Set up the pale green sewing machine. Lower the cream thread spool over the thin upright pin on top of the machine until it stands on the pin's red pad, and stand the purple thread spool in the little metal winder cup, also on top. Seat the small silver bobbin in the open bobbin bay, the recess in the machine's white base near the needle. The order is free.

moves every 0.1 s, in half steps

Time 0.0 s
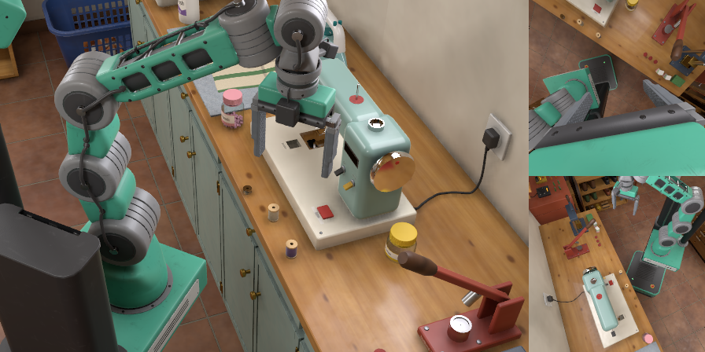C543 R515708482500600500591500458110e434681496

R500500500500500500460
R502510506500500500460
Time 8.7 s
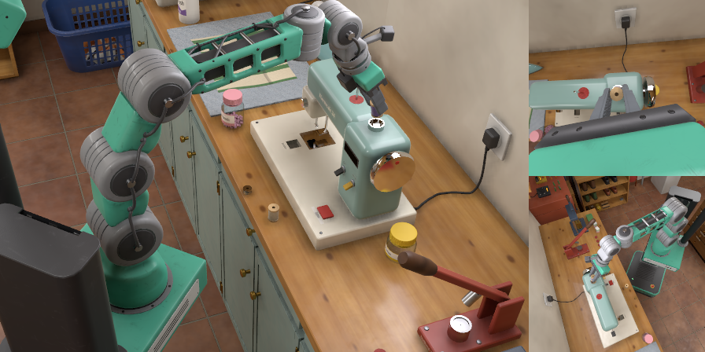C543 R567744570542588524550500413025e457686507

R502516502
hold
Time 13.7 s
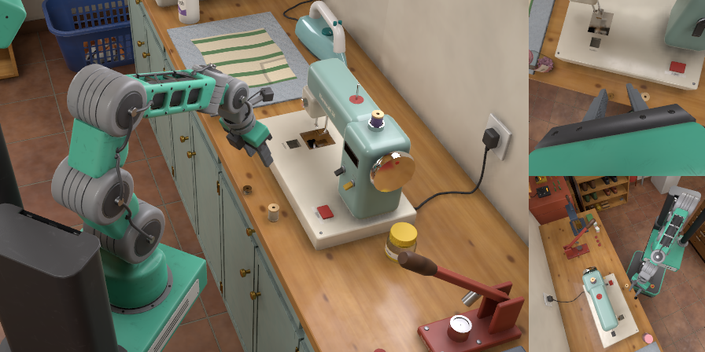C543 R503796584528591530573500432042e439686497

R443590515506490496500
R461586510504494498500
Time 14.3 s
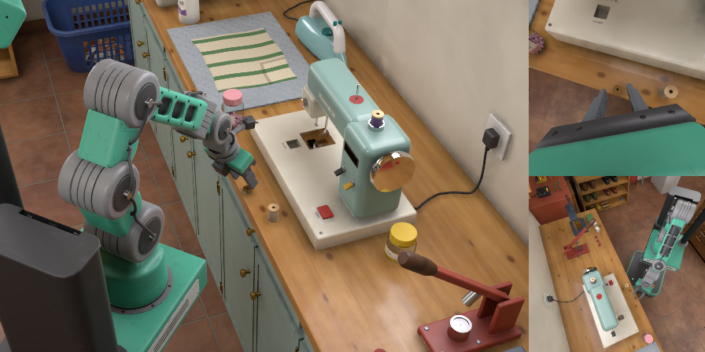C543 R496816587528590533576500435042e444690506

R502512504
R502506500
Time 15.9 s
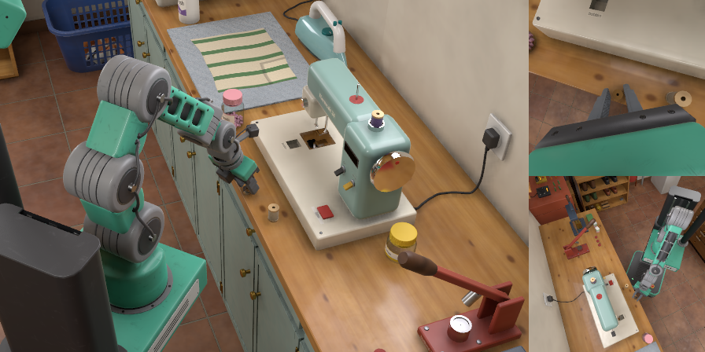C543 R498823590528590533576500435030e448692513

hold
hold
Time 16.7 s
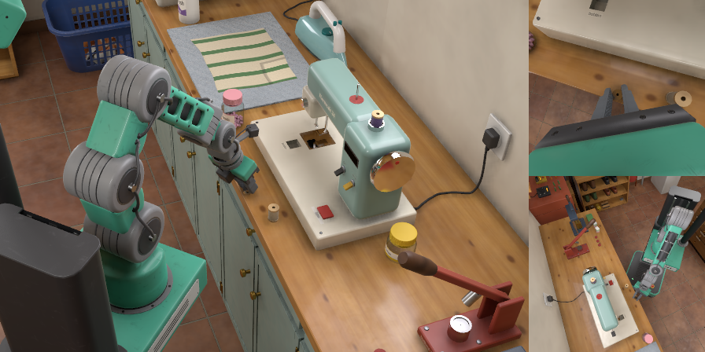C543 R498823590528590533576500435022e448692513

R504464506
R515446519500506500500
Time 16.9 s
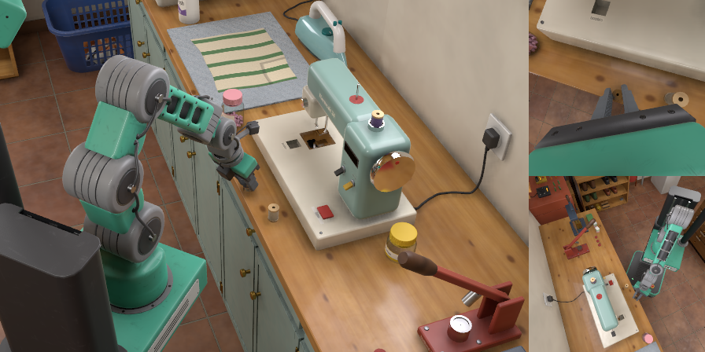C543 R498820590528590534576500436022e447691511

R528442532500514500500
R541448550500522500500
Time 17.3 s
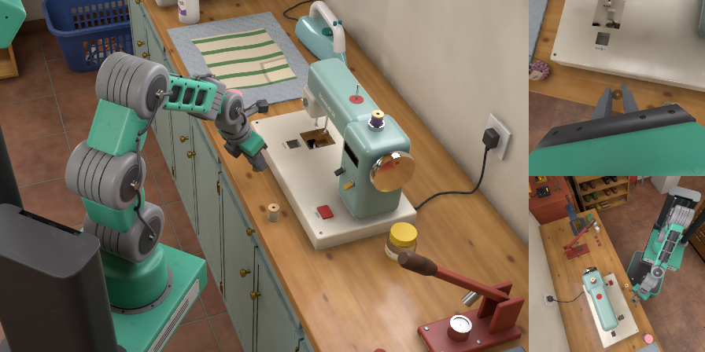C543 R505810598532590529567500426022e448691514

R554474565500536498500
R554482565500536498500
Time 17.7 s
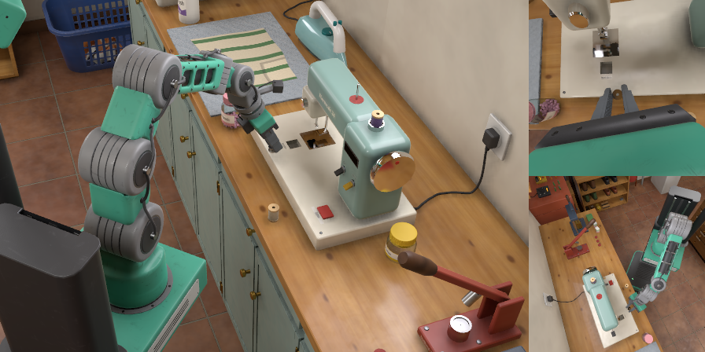C543 R515806611538590520547500412022e452696528

R556496559502526498500
R551506545502518498500
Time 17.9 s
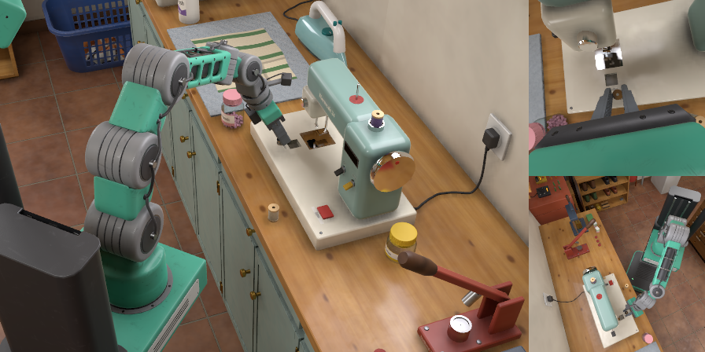C543 R521805617540590516539500408022e455700535

R542512534502512498500
R531516520
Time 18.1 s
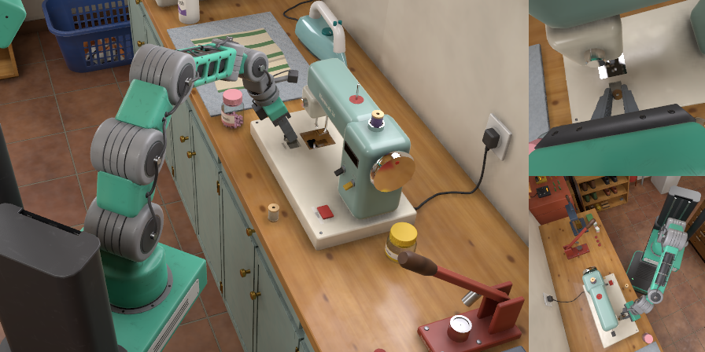C543 R525807621541590515534500406022e458703539

R521514513
hold
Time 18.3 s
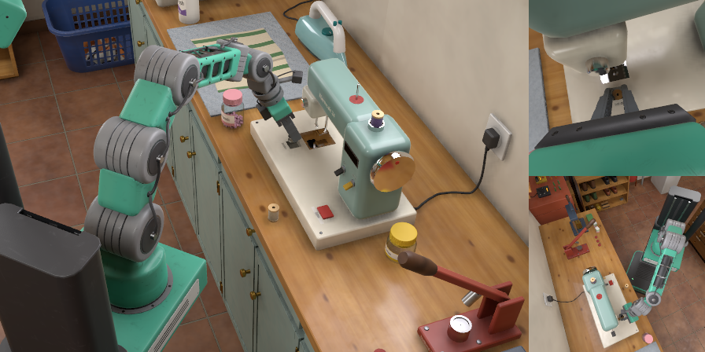C543 R527808622541590515534500406022e459705541

hold
hold
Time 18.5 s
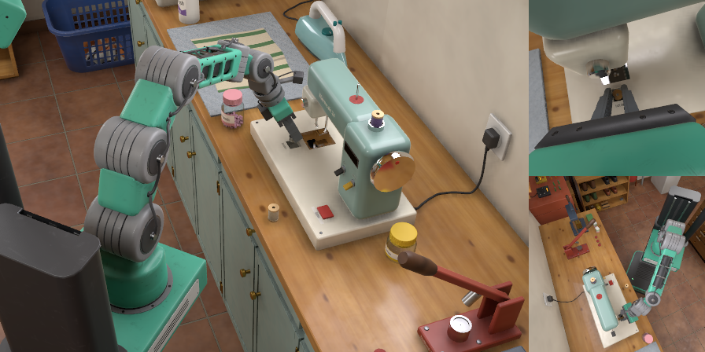C543 R528808622541590515534500406022e459705541

R500512498
R500522498
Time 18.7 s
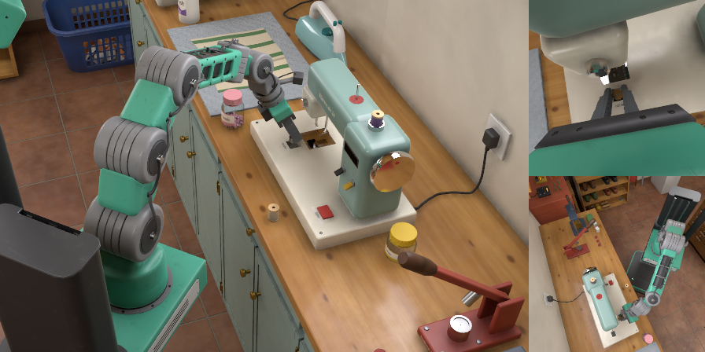C543 R528810622541590515534500406022e459705541

R500524498
R500516500
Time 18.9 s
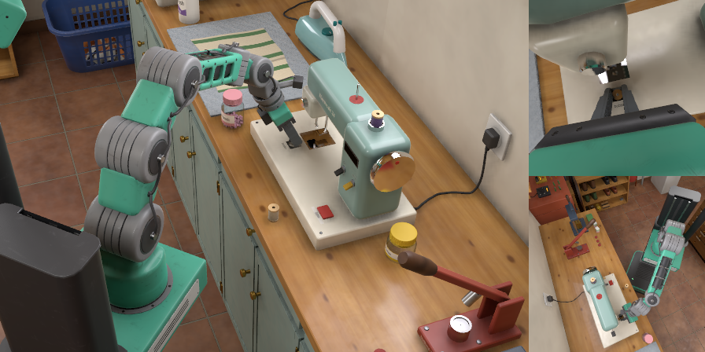C543 R528812622541590515534500406022e460706542

R500512500
R500510500
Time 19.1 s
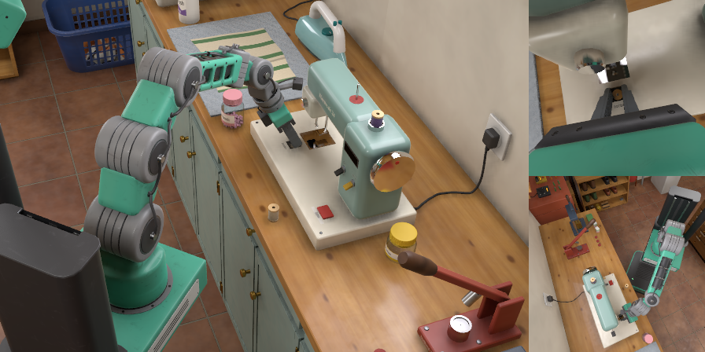C543 R528813622541590515534500406022e460707542

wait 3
R500500500500500500510
hold
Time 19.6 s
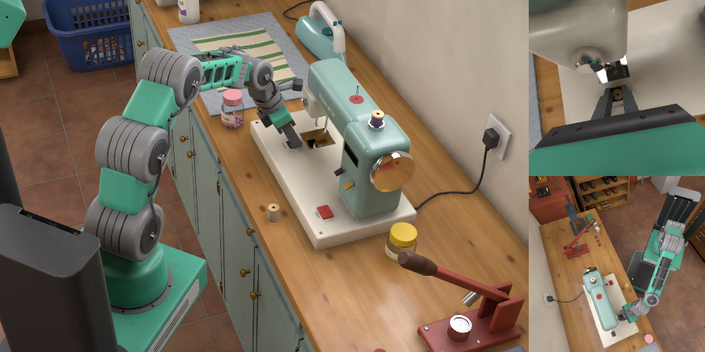C543 R528813622541590515534500406022e460707542

hold
hold
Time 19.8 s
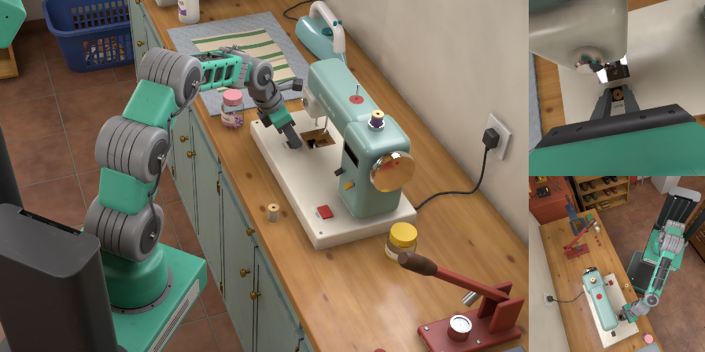C543 R528813622541590515534500406029e460707542

hold
hold
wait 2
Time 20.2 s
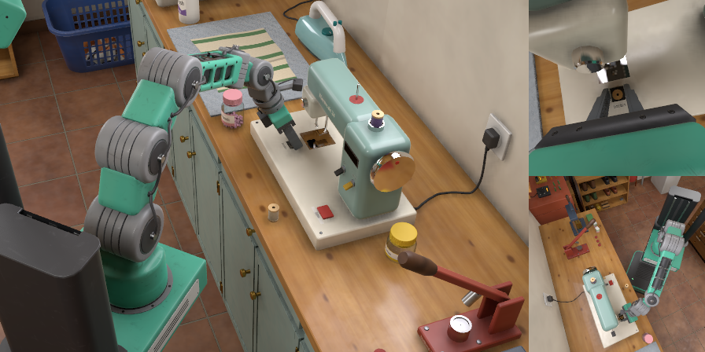C543 R528813622541590515534500406032e460707542

R490488495
R479474485
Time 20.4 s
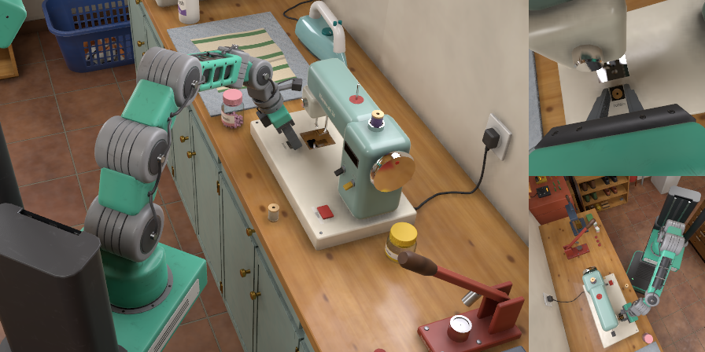C543 R527812621541590515534500406032e459706542

R470462466500498500500
R467464442498494500520
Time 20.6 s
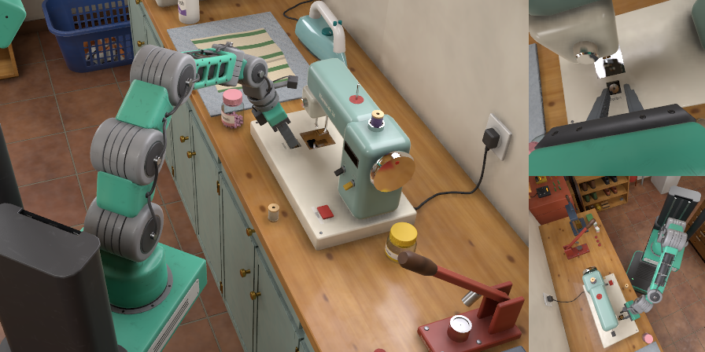C543 R524808618541590516535500406032e457703538

R473474417498488502500
R480482399498484502500
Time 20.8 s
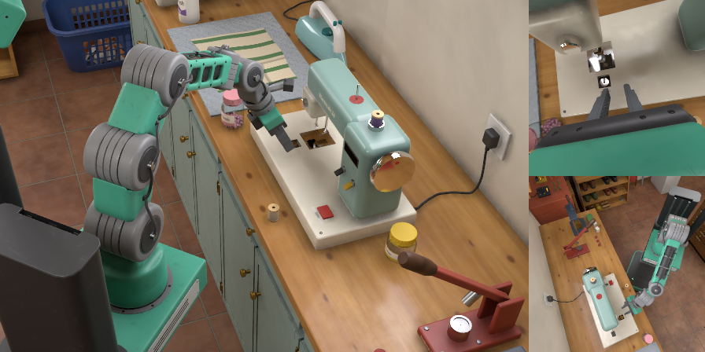C543 R521806609540590517539500408032e455698531

R489488388498482502500
R493490386498480502500
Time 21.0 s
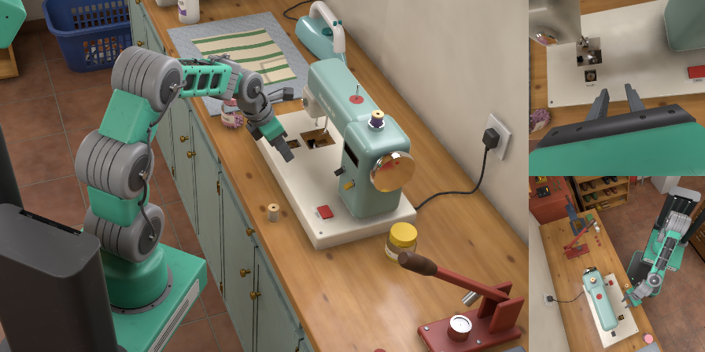C543 R520805598539590520545500411041e452694522

R495496388498478502500
R494498390498478502500
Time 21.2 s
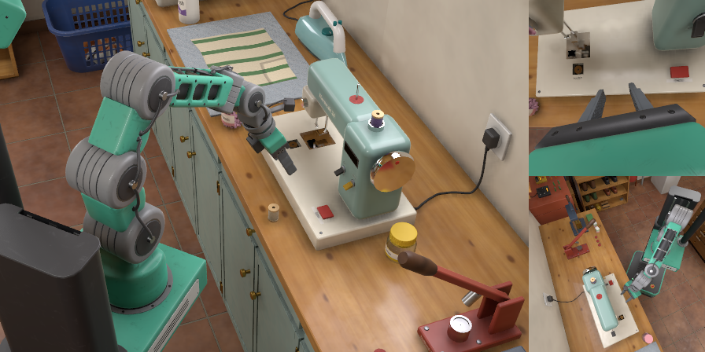C543 R520804587537590522552500414052e450690513

R482498395498480502500
R466498400498482502500
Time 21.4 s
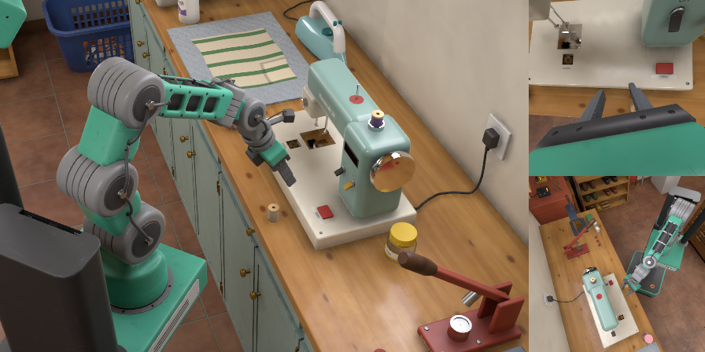C543 R518804577535590525557500418052e446689505

R459506414498484500500
R462516430498488500500
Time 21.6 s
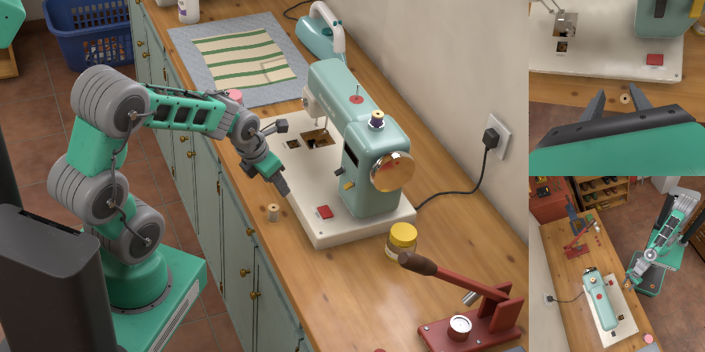C543 R513805569534590527562500421052e440688498

R475532453498492502500
R490540475
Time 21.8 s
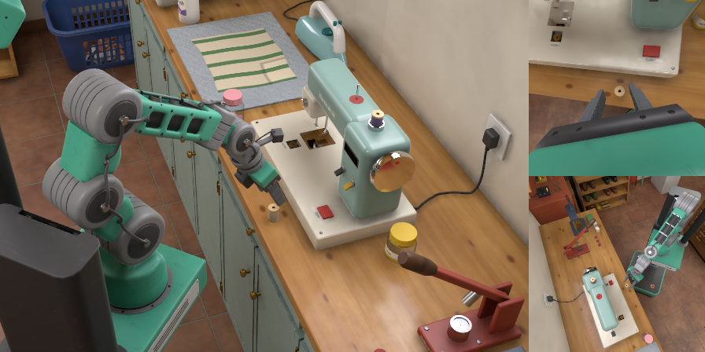C543 R511808565533590527564500423052e438688495

R499538490
R502526500
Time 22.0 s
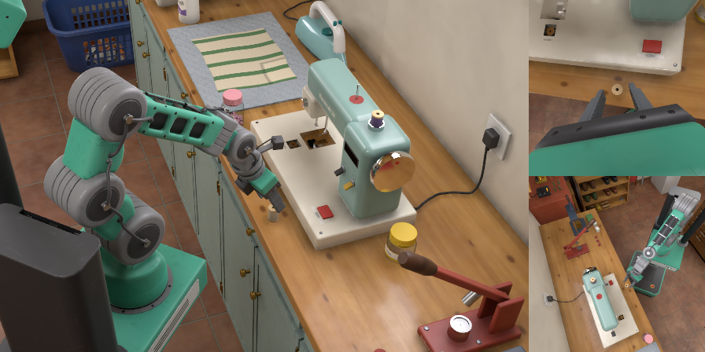C543 R511811564532591527564500423052e439688496

R502512502
hold
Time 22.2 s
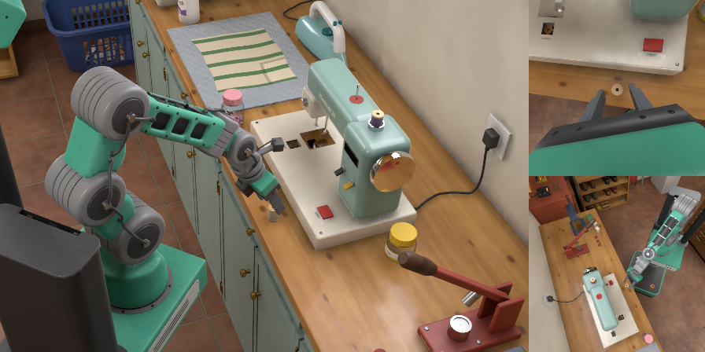C543 R512812564532591527564500423052e440688497

hold
hold
R502518502
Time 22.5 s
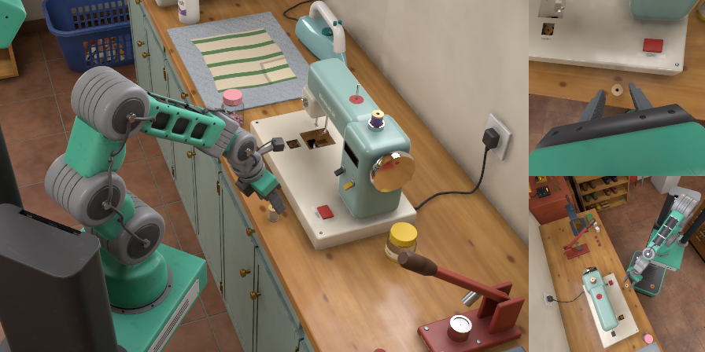C543 R512812564532591527564500423052e440688497

R504536506500500500489e519510523
R506544506
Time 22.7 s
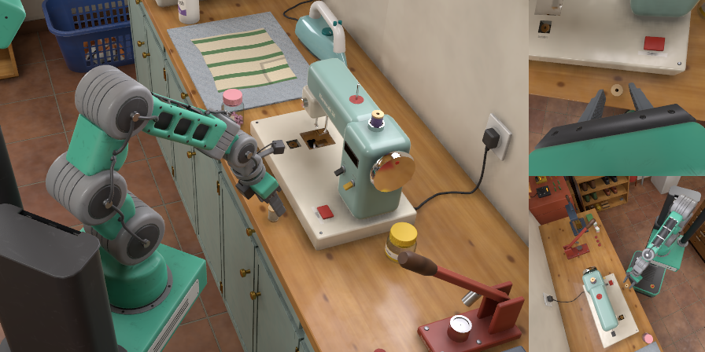C543 R512816565532591527564500423052e442689499

R508534506500500500482
R506520504
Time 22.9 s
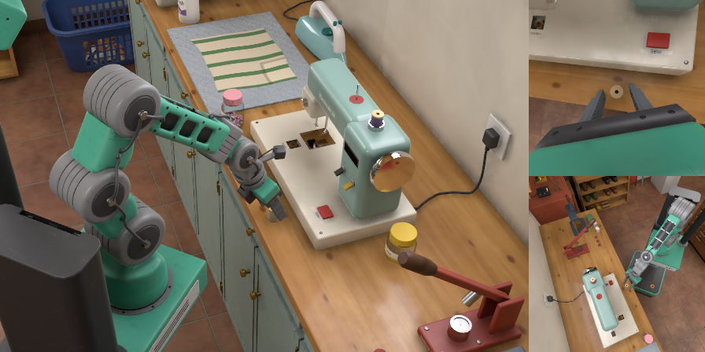C543 R513819565532591527564500423052e445690502

R504512504
hold
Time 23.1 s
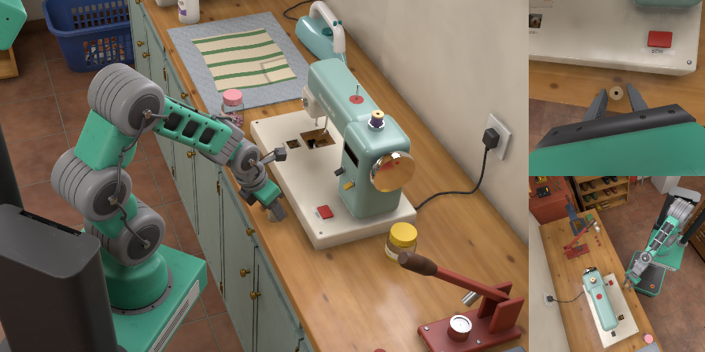C543 R513821566532591527564500423038e446691503

hold
hold
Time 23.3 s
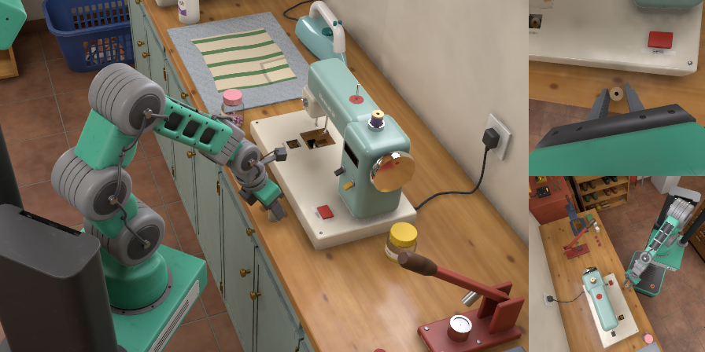C543 R513821566532591527564500423034e446691503

R500500500500500500488
hold
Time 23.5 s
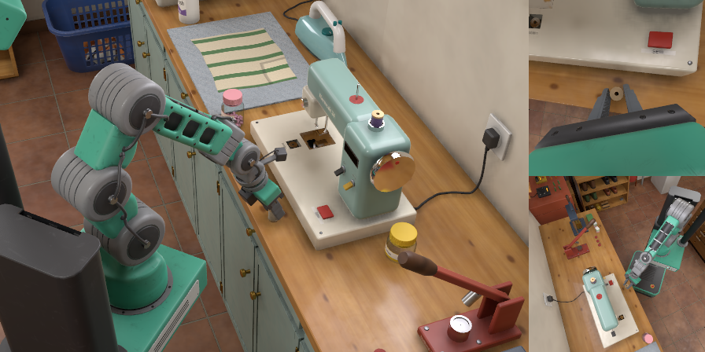C543 R513821566532591527564500423027e446691503

hold
hold
R500500500500500500494
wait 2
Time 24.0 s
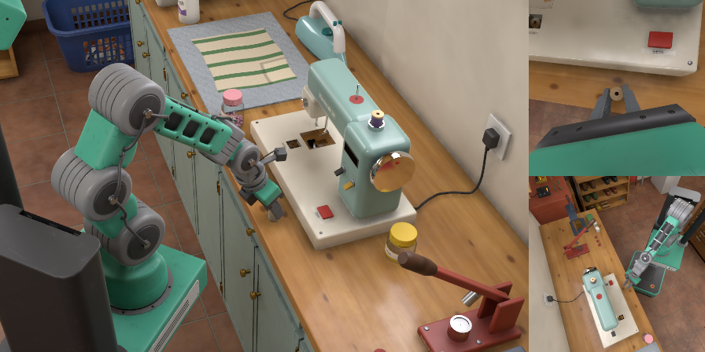C543 R513821566532591527564500423026e446691503

R500482500
R502460504
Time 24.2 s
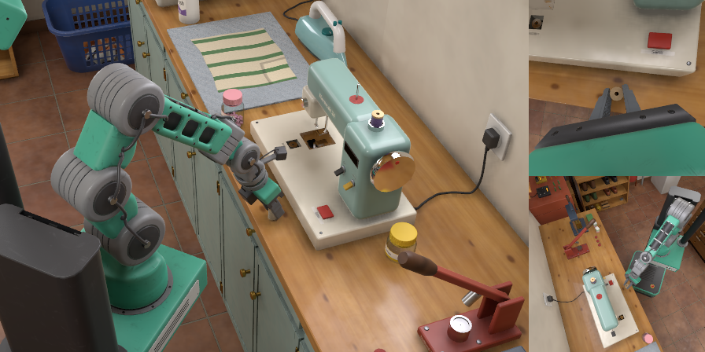C543 R513819566532591527564500423026e446691503

R513430513
R523410521
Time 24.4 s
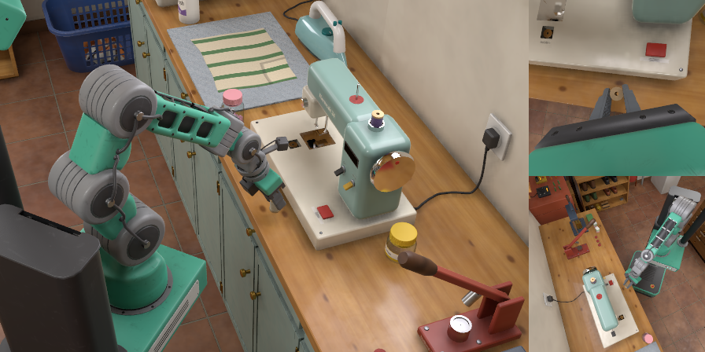C543 R515812567532591527564500423026e443689500

R534398530
R540396536500500500500
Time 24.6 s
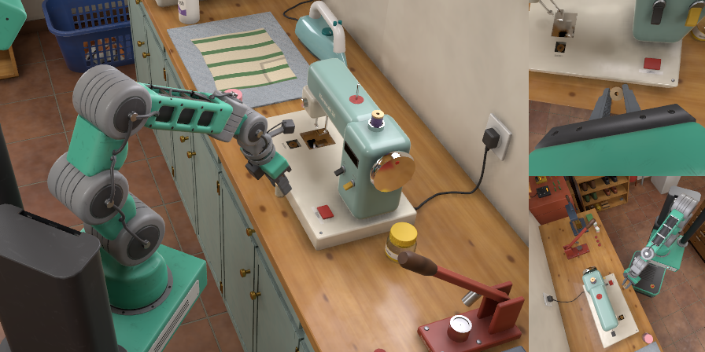C543 R518801570532591527564500423026e441688498

R542396536
R540396534
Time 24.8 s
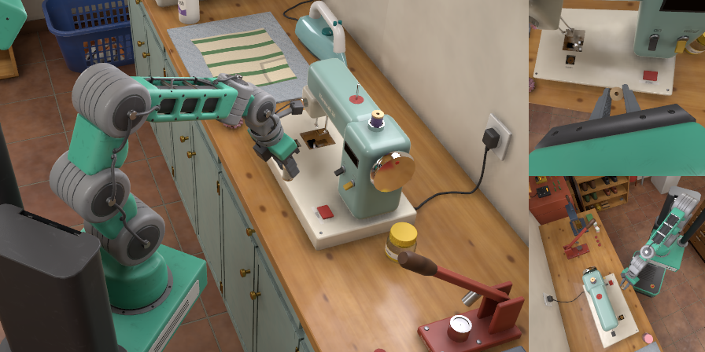C543 R522791574532591527564500423026e441687498

R538394528
R535392524
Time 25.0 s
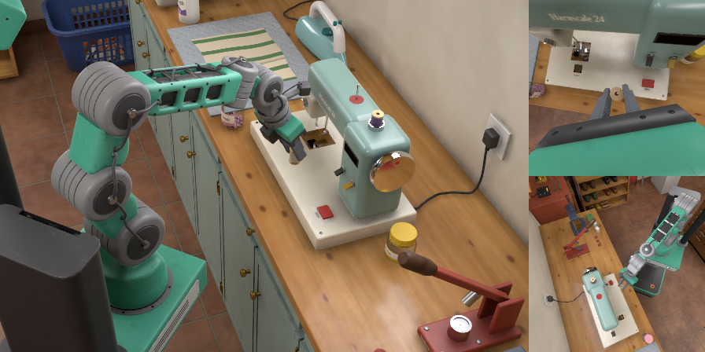C543 R526780577532591527564500423026e441686498

R537392522
R537392522
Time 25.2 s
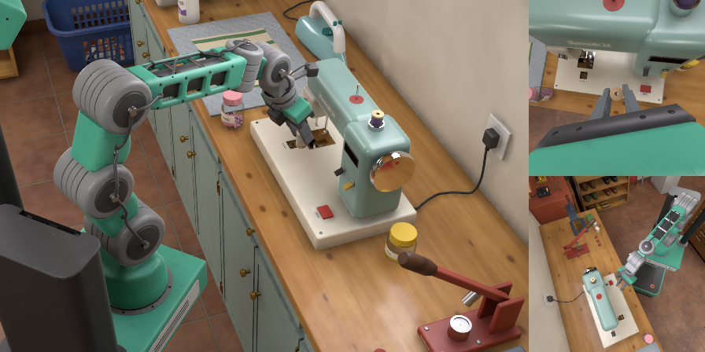C543 R529770579532591527564500423026e441686498

R542394526
R546396527
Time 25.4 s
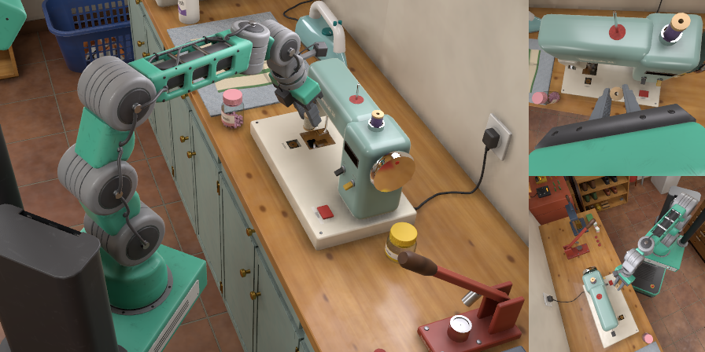C543 R533759581532591527564500423026e443685500

R552402529
R560406531
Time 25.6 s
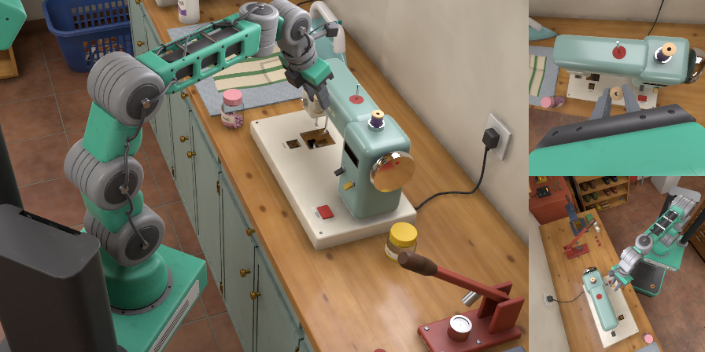C543 R539749584532591527564500423026e446685503

R566416532
R572424536
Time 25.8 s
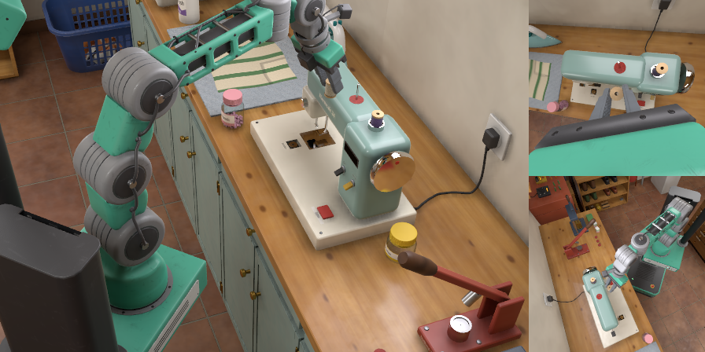C543 R545741587532591527564500423026e452686507

R572440536
R568458532
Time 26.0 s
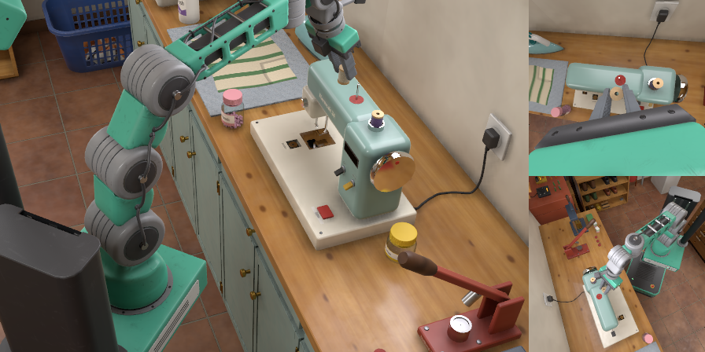C543 R552735591532591527564500423026e458688512

R558484527
R543506520502502498500
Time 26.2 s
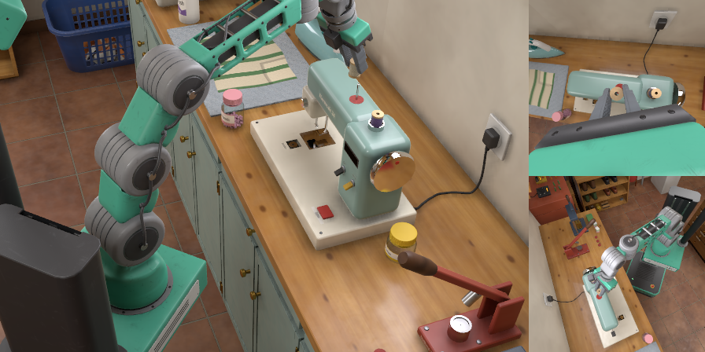C543 R558734593532591527564500423026e464690517

R525520513
R510518505
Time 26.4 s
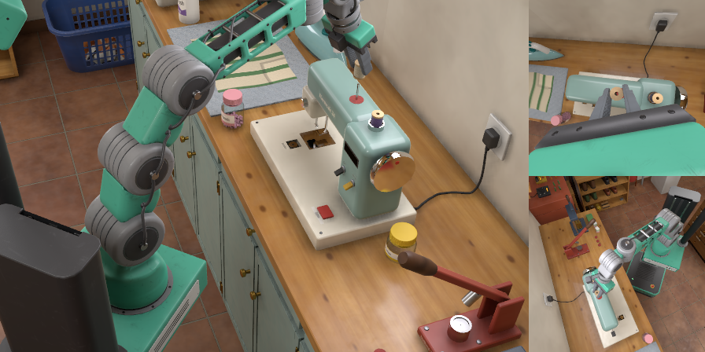C543 R560736594533591527563500422026e466691518

R502512502
hold
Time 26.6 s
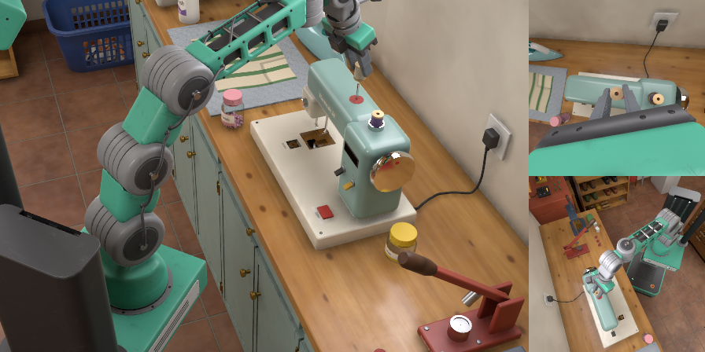C543 R560737594533590527563500422026e466691518

hold
hold
R500508498
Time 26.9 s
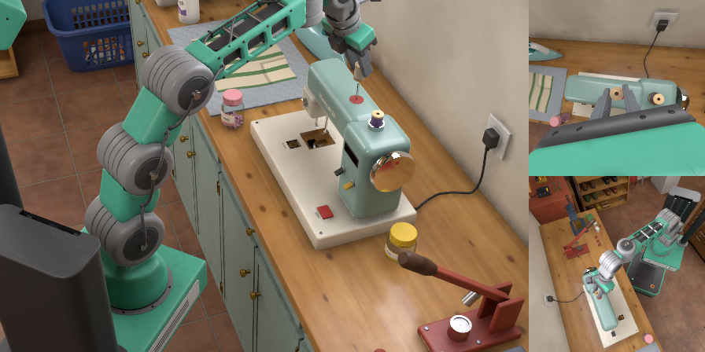C543 R560737594533590527563500422026e466691518

R500514498
R498516500
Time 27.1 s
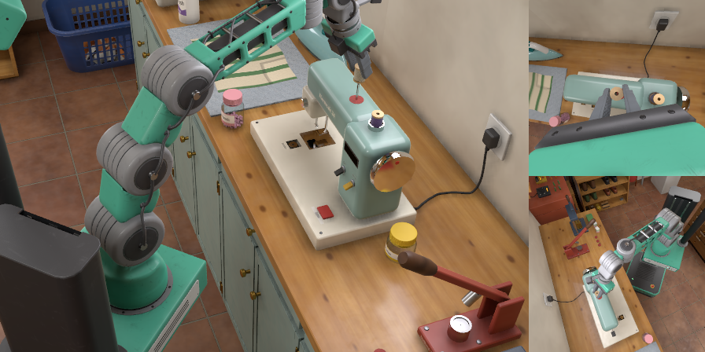C543 R560739594533591527563500422026e466691518

R498514500
R500514500
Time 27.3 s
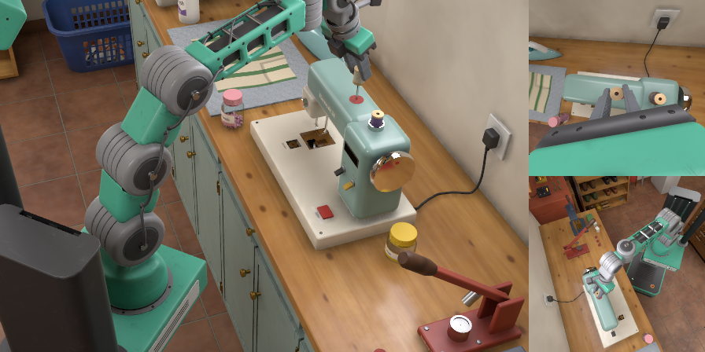C543 R560740594533591527563500422026e466691518

R500516500
R500522500
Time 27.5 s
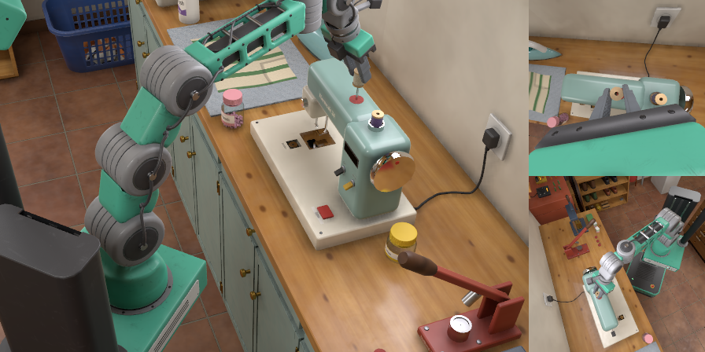C543 R560742594533591527563500422026e466691518

R500532500
R500540500
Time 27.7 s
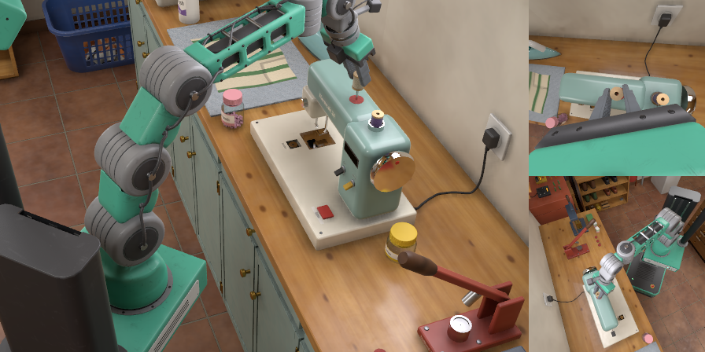C543 R560745594533590527563500422026e465691517

R500542500
R500530500
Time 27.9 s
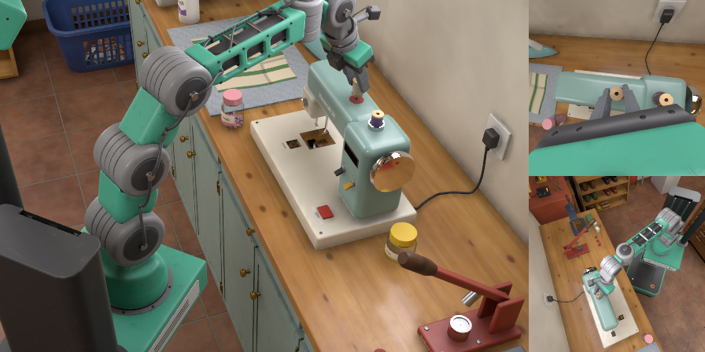C543 R560749594533591527563500422026e465691517

R500522500
R500512500
